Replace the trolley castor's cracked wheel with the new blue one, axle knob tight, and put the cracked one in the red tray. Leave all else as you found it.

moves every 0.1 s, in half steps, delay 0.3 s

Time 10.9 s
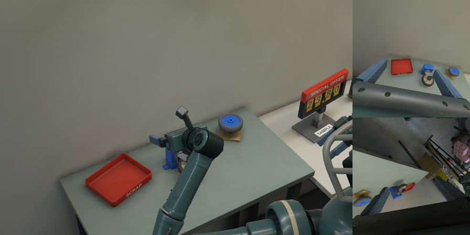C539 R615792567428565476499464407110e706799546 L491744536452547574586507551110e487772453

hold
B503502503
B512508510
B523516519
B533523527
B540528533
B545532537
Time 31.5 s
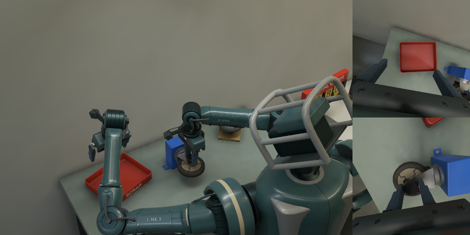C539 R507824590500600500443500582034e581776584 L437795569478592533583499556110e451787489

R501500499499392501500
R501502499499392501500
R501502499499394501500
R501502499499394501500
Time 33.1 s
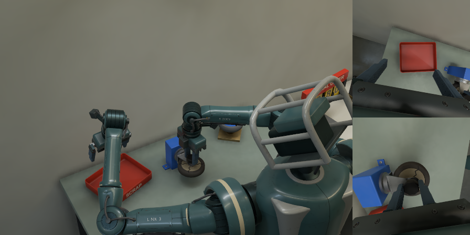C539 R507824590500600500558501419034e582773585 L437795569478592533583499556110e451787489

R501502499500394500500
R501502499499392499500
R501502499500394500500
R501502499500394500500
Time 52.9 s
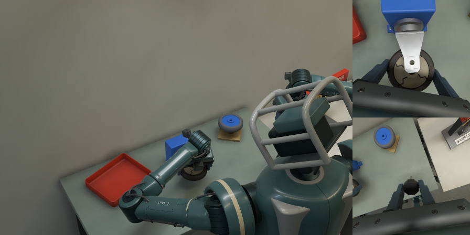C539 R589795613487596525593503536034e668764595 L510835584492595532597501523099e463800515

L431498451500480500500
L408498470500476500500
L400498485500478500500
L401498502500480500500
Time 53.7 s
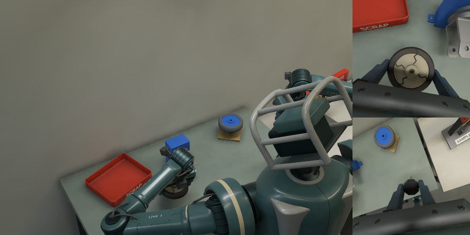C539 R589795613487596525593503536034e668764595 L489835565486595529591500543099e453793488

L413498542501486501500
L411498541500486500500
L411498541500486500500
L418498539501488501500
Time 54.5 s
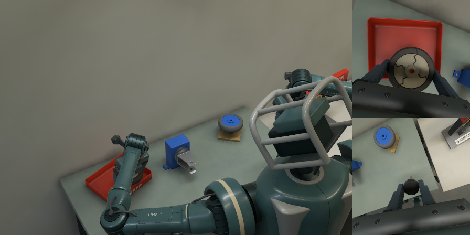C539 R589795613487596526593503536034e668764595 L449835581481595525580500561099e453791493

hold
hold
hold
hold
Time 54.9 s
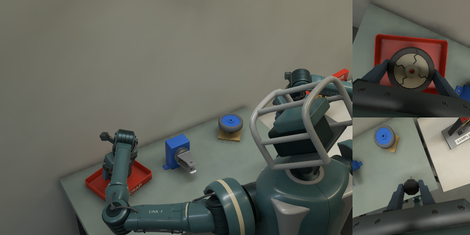C539 R589795613487596525593503536034e668764595 L440835585479595524577501564099e454791497

hold
hold
hold
L501498501
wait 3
L500514500
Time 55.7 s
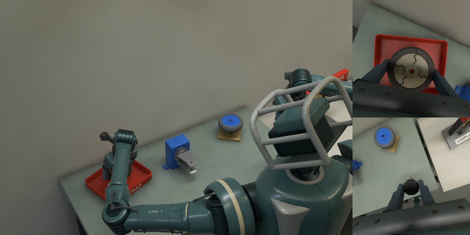C539 R589795613487596525593503536034e668764595 L440835585479595524577500564099e454791497

L501532501
L500546503
L499550501
L500540500
L501526499
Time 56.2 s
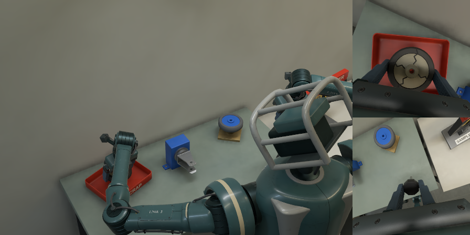C539 R589795613487596525593503536034e668764595 L441838585479595524577500564099e454792497

L501512499
hold
hold
hold
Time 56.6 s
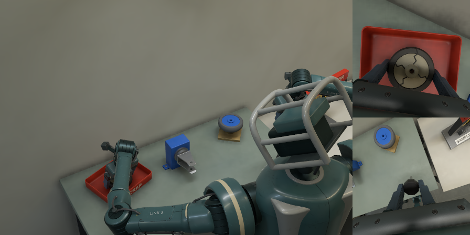C539 R589795613487596525593503536034e668764595 L440847586479595525577500564099e455796497

hold
L500502500
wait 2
L500502500500500500511
hold
L500502500
hold
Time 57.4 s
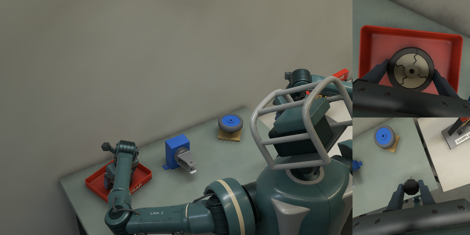C539 R589795613487596525593503536034e668764595 L440848586479595525577500564099e455796497

L500490500
L501476499
L504454496
L507432493e490472493
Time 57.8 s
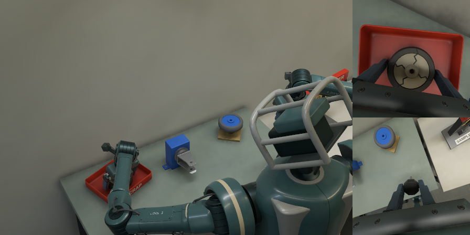C539 R589795613487596525593503536034e668764595 L440848585479595524577500564110e455796497

L515416498e490466499
L530412506500504500500
L550424519501510501500
L568440535503516500500
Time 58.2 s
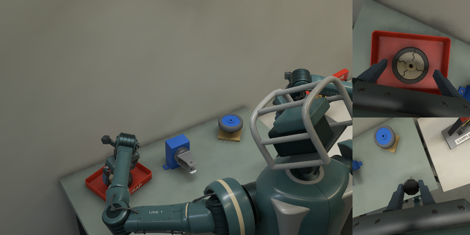C539 R589795613487596525593503536034e668764595 L442836584479595525577500564110e454792496

L580454546503518500500
L585458550503518500500
L586464548503520500500
L586472548503520500500
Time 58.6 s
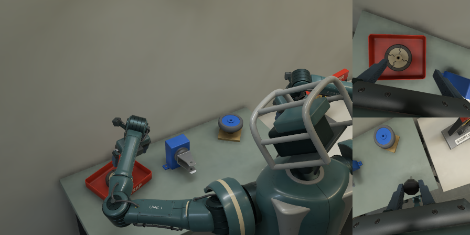C539 R589795613487596526593503536034e668764595 L454820590481594528582500557110e454787501

L587480550504520501500
L589486551504520501500
L592492551503520500500
L592496551503520500500
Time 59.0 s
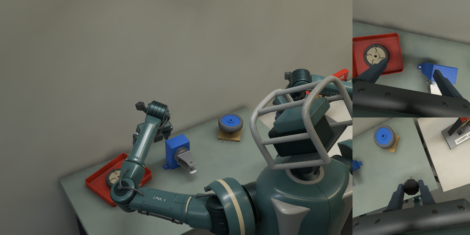C539 R589795613487596526593503536034e668764595 L473813601485593533590499544110e458787514

L590500549504520501500
L590500549504520501500
L592500551504522501500
L592502551503522500500
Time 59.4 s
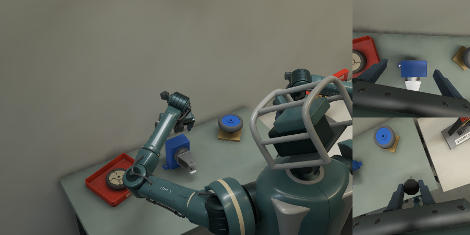C539 R589795613487596526593503536034e668764595 L493811613490592537595499530110e466786528

L592508551503520500500
L590514549504520501500
L589520548504520501500
L589524548504520501500
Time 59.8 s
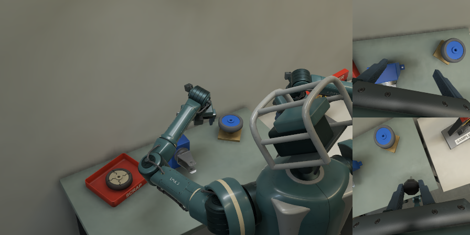C539 R589795613487596526593503536034e668764595 L513812624495592540599499514110e478785540

L584526547504518501500
L577524543503518500500
L563520535503516500500
L547514526503510500500
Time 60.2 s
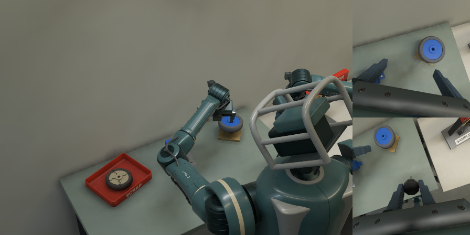C539 R589795613487596526593503536034e668764595 L533817635501590543600500499110e492785549

L526508516503506500500
hold
L500502500
hold
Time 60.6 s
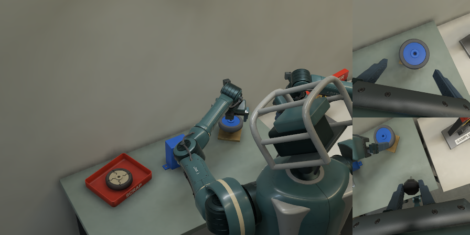C539 R589795613487596525593503536034e668764595 L546821643505590544599500489110e505784555

hold
L502510510
L504522520
L507534528
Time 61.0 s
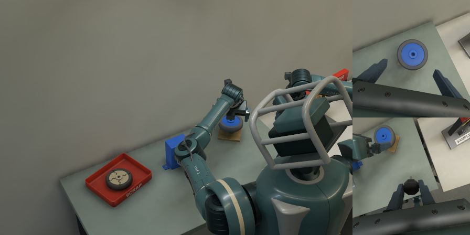C539 R589795613487596525593503536034e668764595 L546821643505590544599500488110e506784555

L507542534
L504546531
L504544525
L504540520
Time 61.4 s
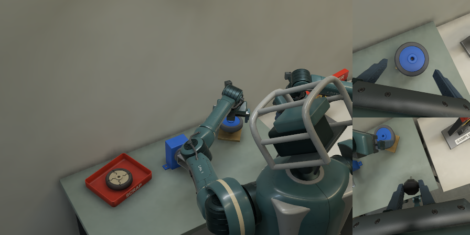C539 R589795613487596525593503536034e668764595 L547827648505590544599500488110e510785556

L501532514
L499518507
hold
hold
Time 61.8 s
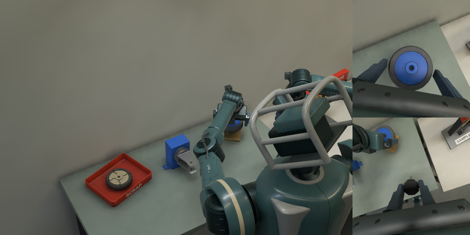C539 R589795613487596525593503536034e668764595 L548836653505590544599500488110e521785558

hold
hold
L501498501
L500498503
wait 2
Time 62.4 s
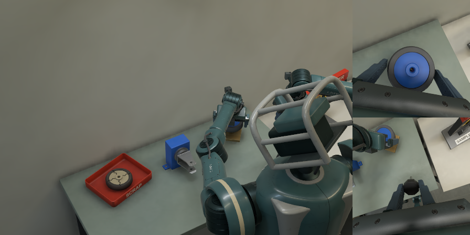C539 R589795613487596525593503536034e668764595 L548837654505589544599500488110e523785558

hold
L500500500500500500478
hold
hold
hold
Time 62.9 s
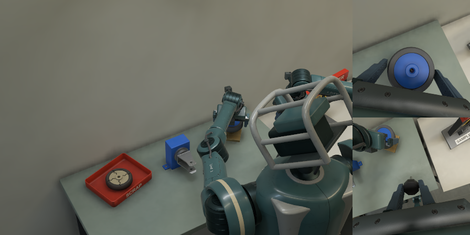C539 R589795613487596525593503536034e668764595 L548837654505589544599500488110e524785558

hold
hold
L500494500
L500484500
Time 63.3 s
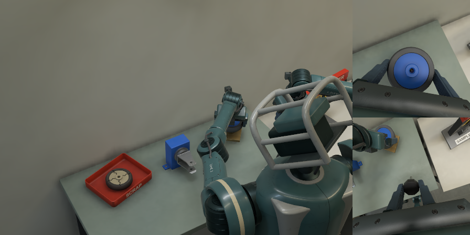C539 R589795613487596525593503536034e668764595 L548837654505589544599500488099e524785558

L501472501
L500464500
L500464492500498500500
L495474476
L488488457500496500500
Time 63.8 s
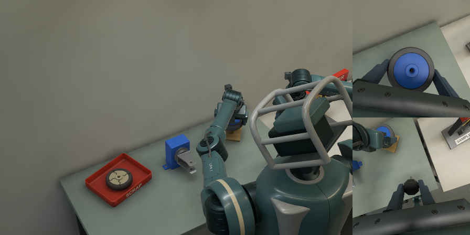C539 R589795613487596525593503536034e668764595 L548834654505590544599500488099e523783558

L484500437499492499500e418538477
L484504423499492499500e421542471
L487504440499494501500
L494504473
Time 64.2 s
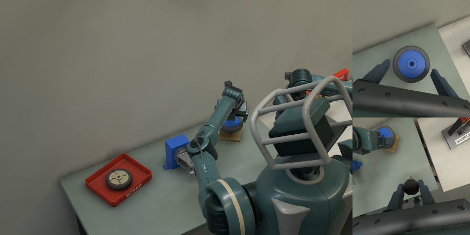C539 R589795613487596525593503536034e668764595 L547828649504589545600500490093e513785557

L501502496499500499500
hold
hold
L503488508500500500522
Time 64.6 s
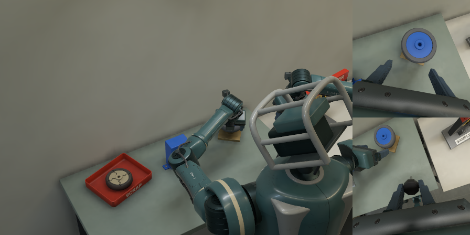C539 R589795613487596526593503536034e668764594 L544829637502589545600501495088e501791552

L505480521
L510484539500506500500
L514494553500512500500
L512512549500510500500
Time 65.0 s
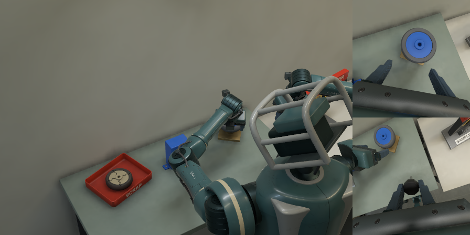C539 R589795613487596525593503536034e668764595 L545828638503590544600500495093e501790552

L509526538
L506538527
L502540521
L502538518
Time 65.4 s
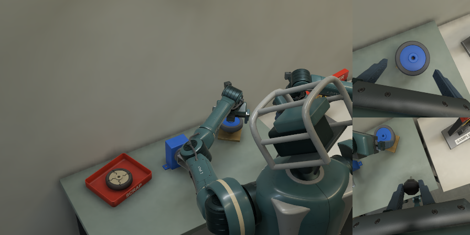C539 R589795613487596526593503536034e668764595 L547827648505590544599500489110e512785556

L501530514
L502516507
L500504503
L500500500
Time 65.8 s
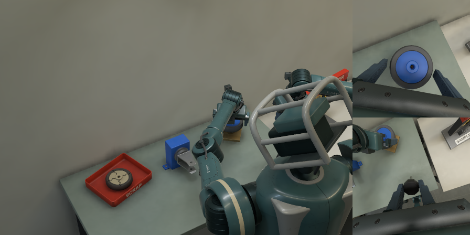C539 R589795613487596526593503536034e668764595 L548834652505590544599500488110e521785557

hold
hold
L500500500499502501478
hold
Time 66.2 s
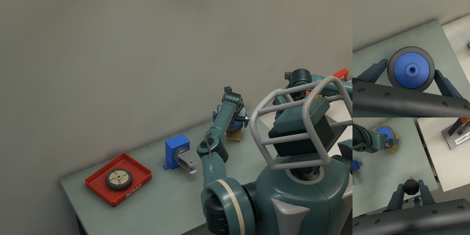C539 R589795613487596525593503536034e668764595 L548837654506590544599500488110e523785558

L500500500500500500500
L500500500
L500498500
L500490500
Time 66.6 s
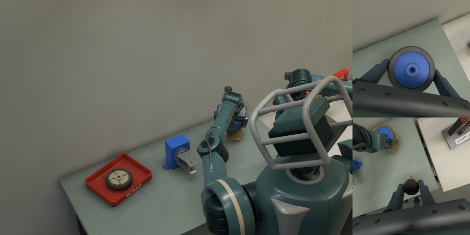C539 R589795613487596525593503536034e668764595 L548837654505590543599500488100e524785558

L499478501
L499468501
L500462497
L498468485501498499500
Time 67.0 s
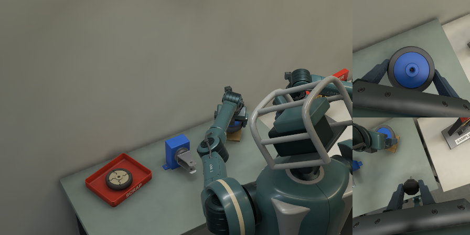C539 R589795613487596525593503536034e668764595 L548837654505590544599500488099e524785558

L493478466500496500500
L486492444500494500500
L485500427500492500500
L482506413500492500500
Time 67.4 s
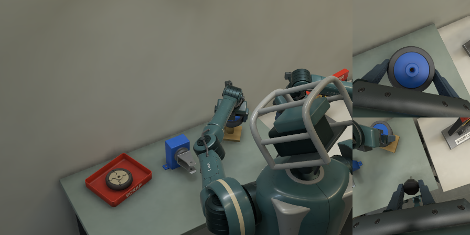C539 R589795613487596525593503536034e668764595 L548830652505590544599500489099e519783558

L480504403500490500500e422540458
L478504399499490499500
L478506396499490499500
L478506396497488500500
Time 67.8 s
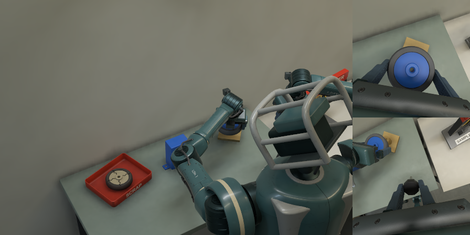C539 R589795613487596525593503536034e668764595 L545829637502589545600500494099e500790552

L478506396499488501500
L479506398500490500500
L478506396499490499500
L475506396497488500500
